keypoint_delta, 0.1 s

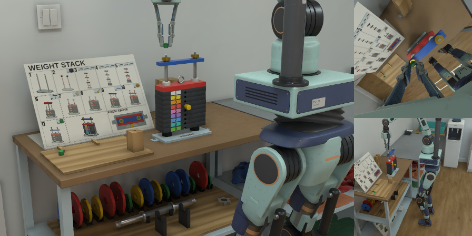R -38 171 1562, -1 100 0, 100 1 6, 15. Base. Camera 502, 0 27 96, 100 0 0

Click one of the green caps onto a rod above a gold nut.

R500507494514500500484500499
